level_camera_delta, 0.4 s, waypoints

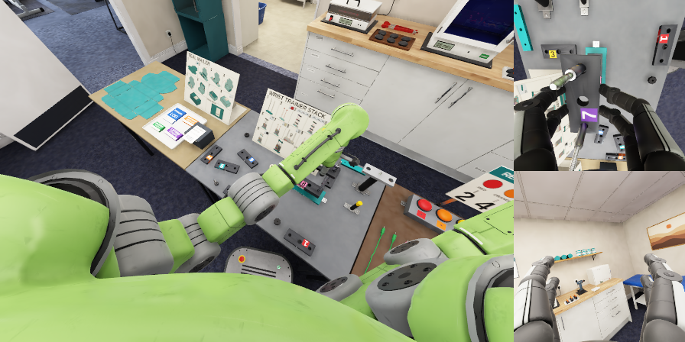R 800 156 171, 90 -37 23, 32 21 -92, 126, tips 18 -74 147, 18 74 147, -18 74 147, -18 -74 147. L 238 563 336, 3 100 4, -60 5 -80, 43, tips 19 5 145, 18 -54 147, -18 -54 147, -18 5 145. Base. Camera 807, 0 86 50, 100 0 0

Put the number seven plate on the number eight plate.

R499500500t500500500i500500500m500500500r500500500 L499618500501500500485t500476485i500548491m500548491r500466477 B500500500
